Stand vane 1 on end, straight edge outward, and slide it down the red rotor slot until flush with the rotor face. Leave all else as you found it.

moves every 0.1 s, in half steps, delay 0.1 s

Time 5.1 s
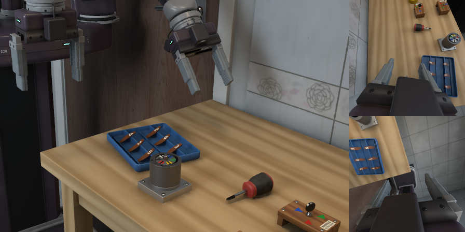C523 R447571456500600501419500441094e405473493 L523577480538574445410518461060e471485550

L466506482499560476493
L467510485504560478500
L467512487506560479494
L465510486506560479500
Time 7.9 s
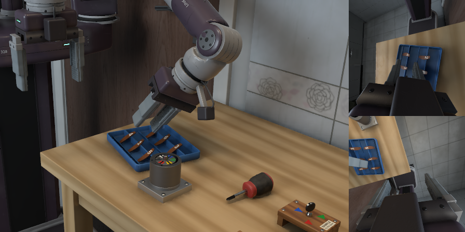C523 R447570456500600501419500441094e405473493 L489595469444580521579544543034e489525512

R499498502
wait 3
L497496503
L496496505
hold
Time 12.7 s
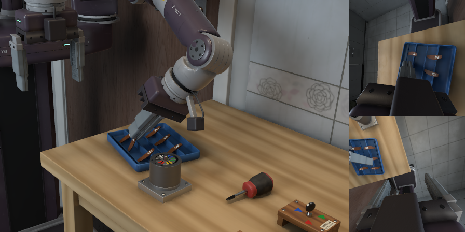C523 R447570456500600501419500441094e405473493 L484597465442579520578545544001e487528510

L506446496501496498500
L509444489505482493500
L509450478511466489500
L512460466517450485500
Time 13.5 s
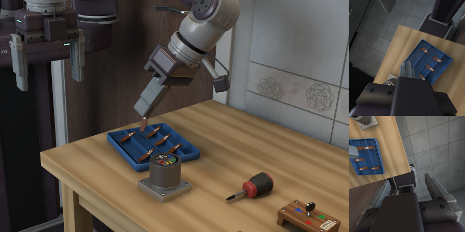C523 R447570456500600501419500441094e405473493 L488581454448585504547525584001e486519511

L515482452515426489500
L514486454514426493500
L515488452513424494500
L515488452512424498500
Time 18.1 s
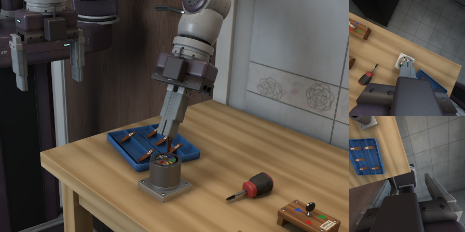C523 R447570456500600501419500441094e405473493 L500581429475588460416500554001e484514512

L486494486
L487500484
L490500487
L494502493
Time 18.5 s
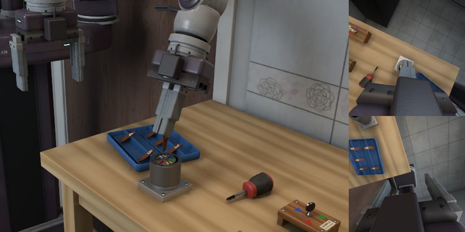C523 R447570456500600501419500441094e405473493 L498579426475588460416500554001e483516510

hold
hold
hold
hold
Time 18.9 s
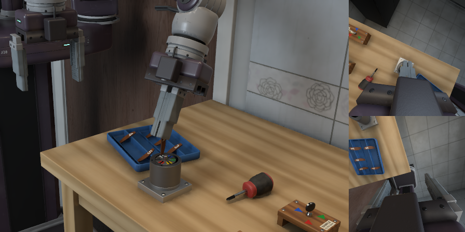C523 R447570456500600501419500441094e405473493 L497580425475588460416500554001e483518509

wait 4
L497500503
L497504503
L497508503
L497512503
L497514501
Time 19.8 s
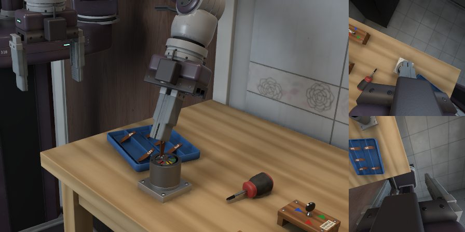C523 R447570456500600501419500441094e405473493 L497582425475588460416500554001e483518509

L499512502
L499506502
hold
L499500502
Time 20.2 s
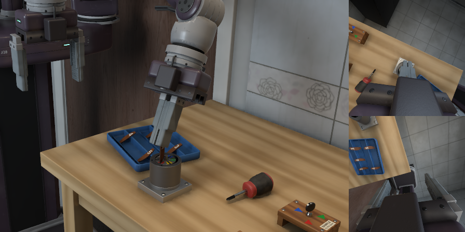C523 R447570456500600501419500441094e405473493 L497584425475588460416500554001e483519509

L502502501
hold
L504502500
L504502500
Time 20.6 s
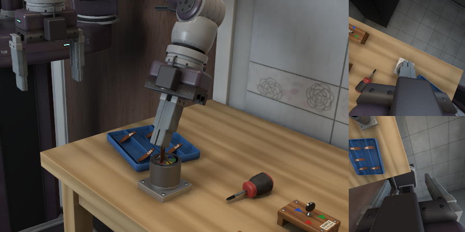C523 R447570456500600501419500441094e405473493 L497584425474588460416500554001e483520509

L503502499
L500498500
L497498503
L493500506
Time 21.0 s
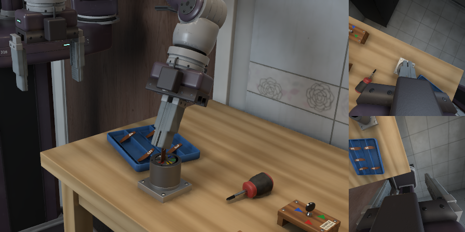C523 R447570456500600501419500441094e405473493 L498584424474588461416500554001e483521508

L491500505498500499500
L494500504
L499502502
hold
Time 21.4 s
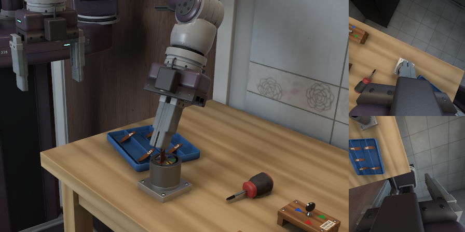C523 R447570456500600501419500441094e405473493 L497585425475588460416501554001e483520509

hold
hold
L497498501
L497500501
L497504501
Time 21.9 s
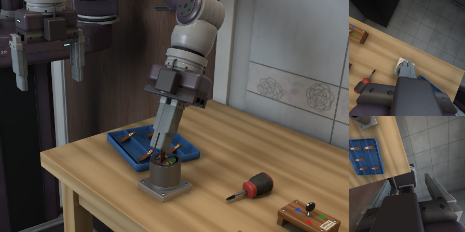C523 R447570456500600501419500441094e405473493 L497585425475588460416501554001e483520509

L497510501
L497512501
L499514502
L499514502
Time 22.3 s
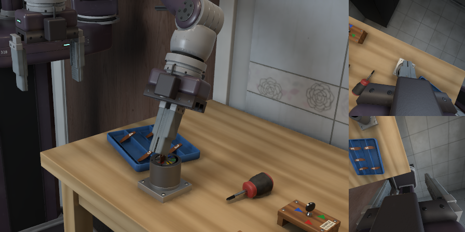C523 R447570456500600501419500441094e405473493 L497587424475588460416501554001e483521508

L499514502
L499512502
L499506502
hold
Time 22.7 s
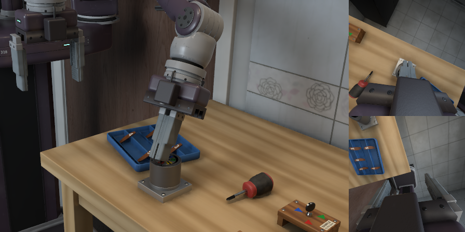C523 R447570456500600501419500441094e405473493 L497590424475588460416500554001e483524508

hold
hold
L499498502500500500512
hold
hold
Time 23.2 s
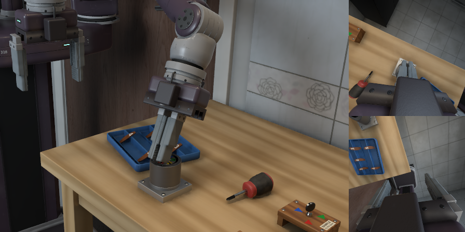C523 R447570456500600501419500441094e405473493 L497590424475588460416500554013e483524508

hold
L499496504
L499490504
L499478504
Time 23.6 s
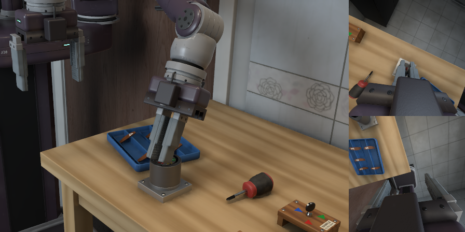C523 R447570456500600501419500441094e405473493 L497590424475588460416500554013e483523508

L499460504
L500438504500500500527
L503418508
L504420510
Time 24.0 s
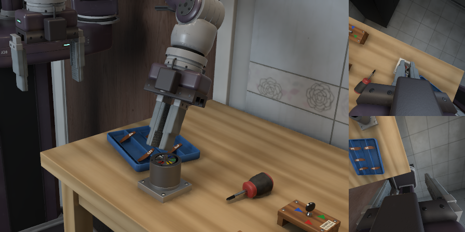C523 R447570456500600501419500441094e405473493 L497583424475588460416501554027e483519509

L503438508
L500464504
L499484504
hold
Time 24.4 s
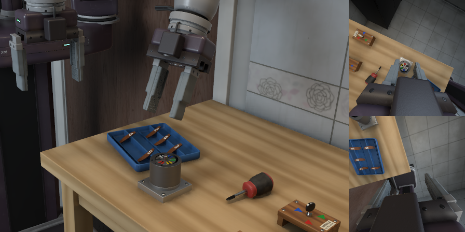C523 R447570456500600501419500441094e405473493 L498570426475588460416500554040e483512511

hold
hold
hold
hold
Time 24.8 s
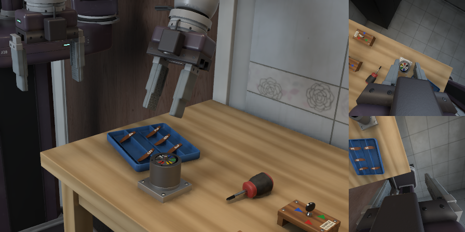C523 R447570456500600501419500441094e405473493 L498569426475588460416500554040e483512511

hold
hold
hold
hold
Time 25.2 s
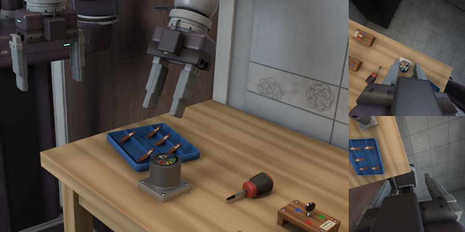C523 R447570456500600501419500441094e405473493 L498569426475588460416500554040e483512511

done
